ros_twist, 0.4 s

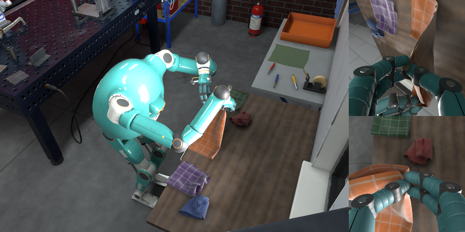R 525 78 1007, 1 55 -83, 100 0 1, 0, tips 0 -4 142, 12 6 145, -12 7 145. L 410 78 1005, 36 -65 -67, 19 75 -63, 0, tips 0 5 143, 12 -5 145, -12 -6 145. Base. Camera 800 -1060 2078, -33 63 -70, 91 42 -4

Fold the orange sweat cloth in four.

right_twist: {linear: {x: 0.005, y: -0.027, z: 0.111}, angular: {x: 0.22, y: 0.00, z: 0.00}}
right_gripper: {position: 0.000}
right_thumb: {thumb_x: 0.000, thumb_y: 0.000, thumb_z: 0.000}
right_index: {index_x: 0.000, index_y: 0.000, index_z: 0.000}
right_middle: {middle_x: 0.000, middle_y: 0.000, middle_z: 0.000}
left_twist: {linear: {x: 0.003, y: -0.028, z: 0.112}, angular: {x: 0.11, y: -0.04, z: -0.09}}
left_gripper: {position: 0.000}
left_thumb: {thumb_x: 0.000, thumb_y: 0.000, thumb_z: 0.000}
left_index: {index_x: 0.000, index_y: 0.000, index_z: 0.000}
left_middle: {middle_x: 0.000, middle_y: 0.000, middle_z: 0.000}
cmd_vel: {linear: {x: 0.000, y: 0.000}, angular: {z: 0.000}}
